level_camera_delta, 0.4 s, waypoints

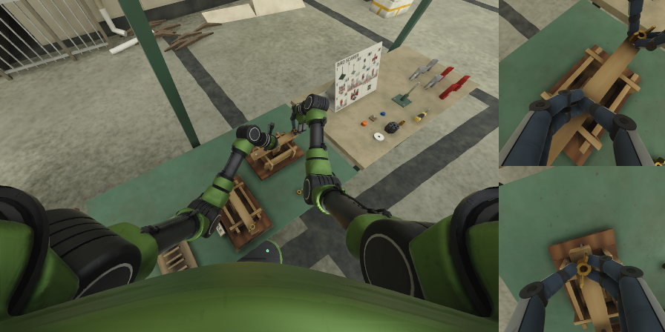R 244 725 604, 2 100 -1, 38 -2 -92, 10, tips 0 -14 145, 12 14 146, -12 13 146. L 105 727 513, 19 84 50, 93 0 -36, 0, tips 0 4 144, 12 -6 146, -12 -3 144. Base. Head 0 62. Camera 875, 0 88 47, 100 0 0

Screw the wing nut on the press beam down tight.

R508494500501496502504t500497500i500503500m500503500 L500510498499500500500t500498500i500501500m500501502 B500500500
